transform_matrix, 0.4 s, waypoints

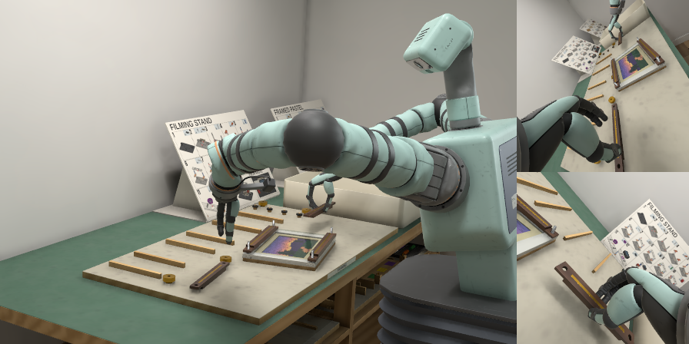R 504 -248 68, 0 0 -100, 100 5 0, 15, tips 13 24 104, 18 52 105, 3 52 105. L 456 290 131, 0 0 -100, -64 76 0, 41, tips 13 -12 104, 18 -66 105, 3 -66 105. Base. Camera -305 1499 560, 49 -85 -20, -86 -50 4
right matrix: -0.052 0.999 0.000 0.504 0.999 0.052 0.002 -0.248 0.002 0.001 -1.000 0.068; gripper: 0.015; thumb: 0.013 0.024 0.104; index: 0.018 0.052 0.105; middle: 0.003 0.052 0.105
left matrix: -0.765 -0.644 -0.003 0.456 -0.644 0.765 -0.003 0.290 0.004 0.000 -1.000 0.131; gripper: 0.041; thumb: 0.013 -0.012 0.104; index: 0.018 -0.066 0.105; middle: 0.003 -0.066 0.105
base: 0.000 0.000 0.000

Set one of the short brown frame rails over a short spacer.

right matrix: -0.387 0.922 -0.001 0.500 0.922 0.387 0.008 -0.219 0.008 0.003 -1.000 0.097; gripper: 0.001; thumb: 0.014 0.035 0.101; index: 0.018 0.045 0.103; middle: 0.003 0.047 0.103
left thumb: 0.013 -0.013 0.104
base: 0.000 -0.001 0.000
